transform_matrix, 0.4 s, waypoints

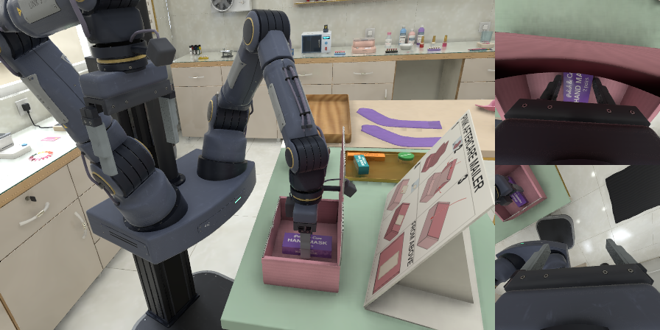R 310 -321 347, 0 0 -100, 0 -100 0, 110. L 444 -39 21, 0 0 -100, 36 -93 0, 61. Base. Camera 715 -615 545, -53 72 -45, 83 56 -7
right matrix: 1.000 0.000 -0.002 0.310 0.000 -1.000 0.002 -0.321 -0.002 -0.002 -1.000 0.347; gripper: 0.110
left matrix: 0.934 0.357 0.002 0.444 0.357 -0.934 0.000 -0.039 0.002 0.001 -1.000 0.021; gripper: 0.061
base: 0.000 0.000 0.000

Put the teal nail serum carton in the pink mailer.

right matrix: 1.000 0.000 -0.001 0.310 0.000 -1.000 0.001 -0.321 -0.001 -0.001 -1.000 0.347
left matrix: 0.934 0.356 0.002 0.443 0.356 -0.934 0.001 -0.039 0.003 0.000 -1.000 0.038
